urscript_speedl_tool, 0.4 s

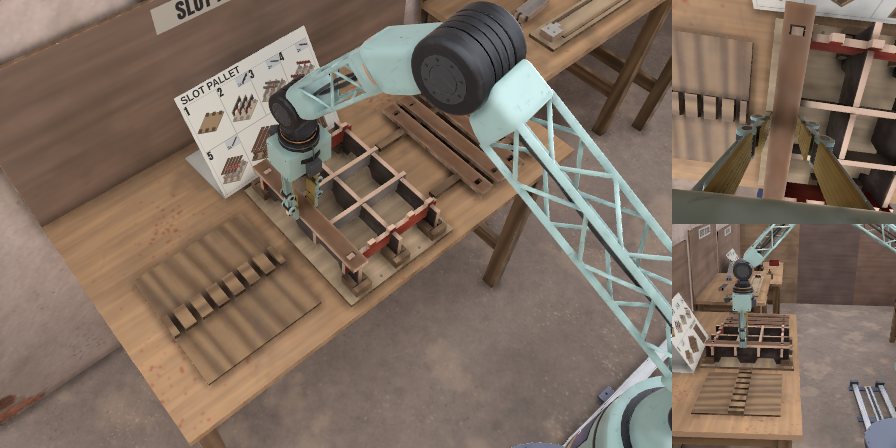R -75 1241 910, 0 100 0, 77 0 64, 44. Base. Camera 2171, 0 83 56, 100 -1 0

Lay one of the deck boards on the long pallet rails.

speedl(in_tool([0.000, 0.000, 0.007, 0.00, 0.00, 0.00]), a=5)
rq_move(205)
set_base([0.000, 0.000, 0.000])
